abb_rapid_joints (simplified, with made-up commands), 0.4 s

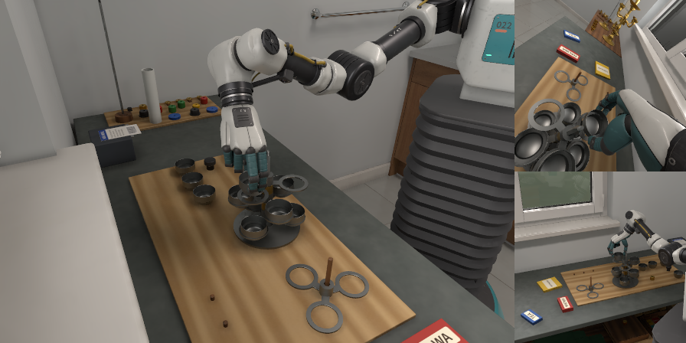R joints 66 20 52 41 -94 -52, 659 -337 949, 0 0 -100, 68 73 0, 48, tips 15 15 124, 24 78 125, 6 77 125, -10 43 56, -22 42 51. Torso joints 304. Base. Camera 1136 -1 1320, -71 -48 -52, -56 83 0
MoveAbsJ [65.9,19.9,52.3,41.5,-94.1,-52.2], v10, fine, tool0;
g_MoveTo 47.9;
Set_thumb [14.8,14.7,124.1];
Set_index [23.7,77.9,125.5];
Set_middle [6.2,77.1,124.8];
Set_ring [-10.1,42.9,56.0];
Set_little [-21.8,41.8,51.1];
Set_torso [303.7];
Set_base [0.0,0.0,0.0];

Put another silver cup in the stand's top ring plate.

MoveAbsJ [65.3,19.9,53.0,41.6,-94.1,-52.0], v10, fine, tool0;
g_MoveTo 32.7;
Set_thumb [15.8,27.6,123.1];
Set_index [22.8,70.5,124.6];
Set_middle [6.2,72.1,123.8];
Set_ring [-10.2,42.9,56.0];
Set_little [-21.3,41.3,51.5];
